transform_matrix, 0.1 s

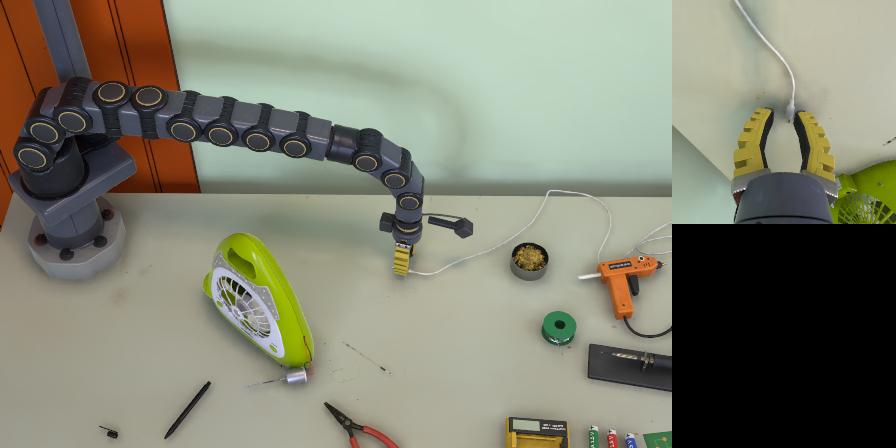R 445 380 33, -1 -1 -100, 49 -87 0, 25. Camera 1116 -374 1350, -47 42 -77, 69 73 -2
matrix: 0.870 0.493 -0.015 0.445 0.493 -0.870 -0.006 0.380 -0.016 -0.002 -1.000 0.033; gripper: 0.025

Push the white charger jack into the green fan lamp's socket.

matrix: 0.868 0.495 -0.045 0.444 0.494 -0.869 -0.021 0.380 -0.049 -0.004 -0.999 0.027; gripper: 0.024
